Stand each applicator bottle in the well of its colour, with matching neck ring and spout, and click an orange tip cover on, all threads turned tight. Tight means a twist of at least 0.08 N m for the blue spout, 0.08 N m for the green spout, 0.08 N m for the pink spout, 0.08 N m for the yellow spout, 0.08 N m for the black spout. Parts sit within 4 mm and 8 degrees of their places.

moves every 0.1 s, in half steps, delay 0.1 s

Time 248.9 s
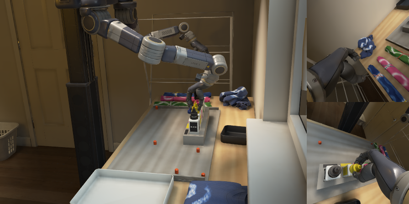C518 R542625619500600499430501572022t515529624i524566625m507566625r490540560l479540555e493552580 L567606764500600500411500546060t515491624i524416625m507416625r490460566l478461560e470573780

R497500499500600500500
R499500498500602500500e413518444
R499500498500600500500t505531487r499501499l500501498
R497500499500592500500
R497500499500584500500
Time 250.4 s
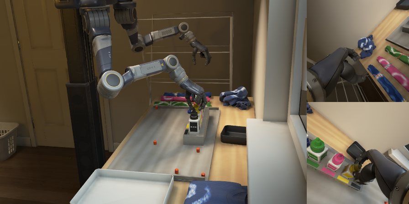C518 R542625619500600501596500471022t515529624i524566625m507566625r490542556l478542551e453584579 L567606764500600500411500546060t515491624i524416625m507416625r490460566l478461560e470573780

R496502497498578501500t506531488m498484493r500501500
R496502497498566501500
R495502498498556501500
R496500500498544501500
R497500499501530502500
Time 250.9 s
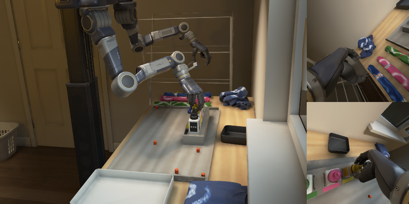C518 R542626619500600500554500416021t513530624i524566625m505566625r490543556l478542551e465587593 L567606764500600500411500546060t515491624i524416625m507416625r490460566l478461560e470573780

R496500497501516502500t510530488m500483493
R496500497
Rt512531487
hold
Le500490509
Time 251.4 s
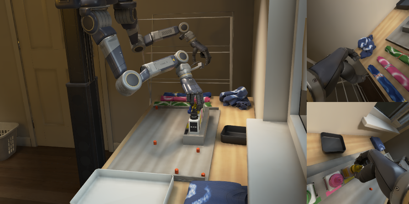C518 R542626619500600500542501409021t511529624i525565625m506566625r490543556l478542551e469587596 L567606764500600500411500546060t515491624i524416625m507416625r490460566l478461560e470573780

Rt513531487 Le497466529
Le493444544
Le494434546
Rt514531487 Le499430541
Le503428537
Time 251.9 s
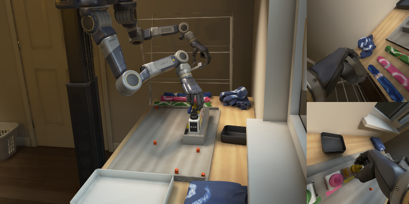C518 R542626619500600500543501410021t511529624i525565625m506566625r490543556l478542551e469587596 L567606764500600500411500546060t515491624i524416625m507416625r490460566l478461560e469563788

Le508420534
Le512420528
L498498496e517424520
Re504496495 Le521424514
Rt515531487i496485495 Le521424510
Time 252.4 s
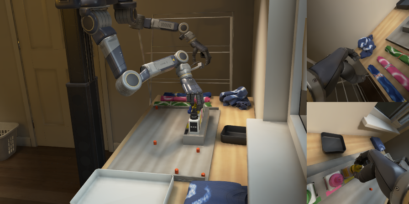C518 R542626619500600500543501410021t512529624i525565625m506566625r490543556l478542551e469587596 L567606764500600500411500546060t515491624i524416625m507416625r490460566l478461560e471541797

hold
Le509484500
hold
hold
L496498500
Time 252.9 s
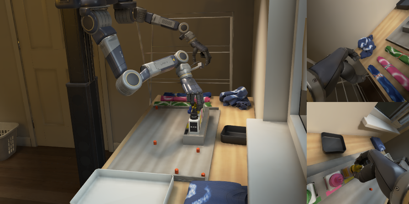C518 R542626619500600500543501410022t514529624i524565625m506566625r490543556l478542551e469586595 L567606764500600500411500546060t515491624i524416625m507416625r490460566l478461560e474530798

Rt511525491i498488496m500487494 L495498496t500496500i500504500m500504500
R496500497500500500500t504509498i499496499m500495498 L491506482500498500500t500495500i500505500m500505500
R496500497500498500500t500499500i500501500m500501500 L485516463500496500500t500495500i500505500m500505500
R496498497500498500500t500498500i500502500m500502500 L478530439502494499500t500498500i500501500m500501500
R496496497500492500500t501498500i500504500m500503500 L472542418502492499500t500490499i499505500m500505499r500500498l501500498
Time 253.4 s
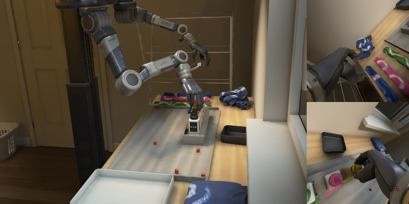C518 R542626619499600500545501410025t512527624i524566625m506567625r490543556l478542551e469587595 L565609759500600500410500544050t515486625i524421625m507421625r490460566l478461560e474530798

R499488498502470499500t501497500i500504500m500504500 L467548409500490500500t500498500i500502500m500502500r500499500l500500499
R499480498502448499500t502494500i499506500m500505500r500498503l500499504 L464548408500490500500m500501500r500500501
R497468499500428500500i499504500m500503500r500499503l500499503e459494451 L464548404500490500500i500499500m500499500r500500501l500500501
R497458499499410498500t501497500i500501500r500498506l501498505e456482435 L466550403499490498500t500502500i500499500m500499500
R492462488499426498500r500500504l500500503e455482442 L465552401499488498500
